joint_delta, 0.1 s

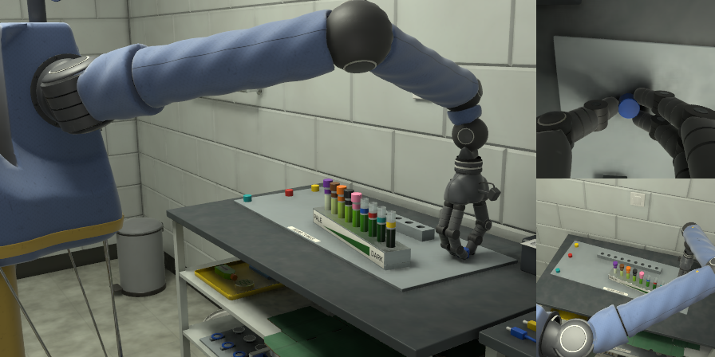R joints 111 53 -129 81 -70 15 -58, 821 -582 32, 0 0 -100, -100 9 0, 16, tips 0 -19 176, 15 19 178, -15 20 178. Torso joints 629. Camera -297 -1522 523, 52 83 -22, 84 -54 -3

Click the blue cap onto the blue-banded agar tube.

R510501503502489503498484t500521490i500482493m500485494
